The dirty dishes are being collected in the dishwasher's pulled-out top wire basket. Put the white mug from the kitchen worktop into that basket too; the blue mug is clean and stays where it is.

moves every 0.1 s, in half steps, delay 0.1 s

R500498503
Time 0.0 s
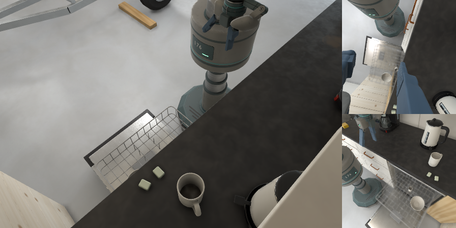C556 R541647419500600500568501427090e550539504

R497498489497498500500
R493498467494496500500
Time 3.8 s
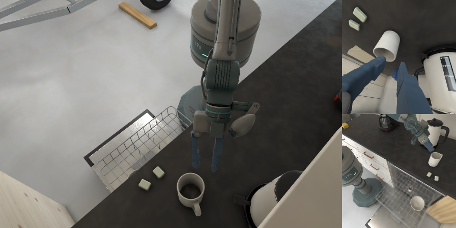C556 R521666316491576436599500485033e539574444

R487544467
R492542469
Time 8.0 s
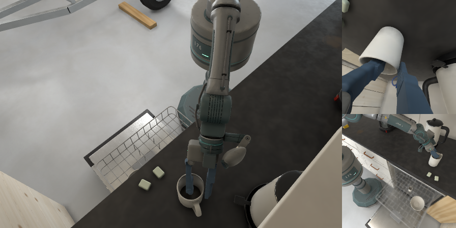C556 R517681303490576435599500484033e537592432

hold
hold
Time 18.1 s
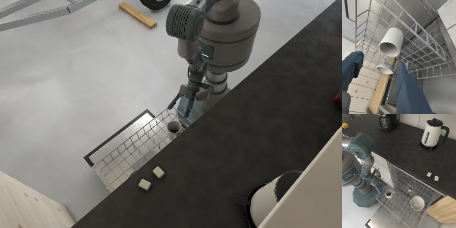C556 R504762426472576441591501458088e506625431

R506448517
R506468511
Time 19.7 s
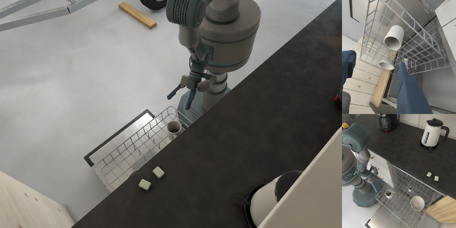C556 R506751429472576441591501458090e507615433

hold
hold
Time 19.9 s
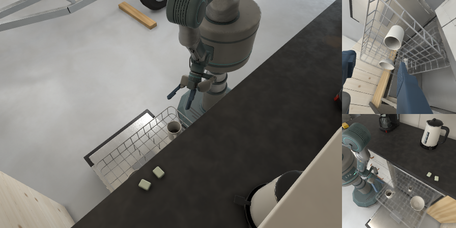C556 R506751429472576441591501458090e507615433

done
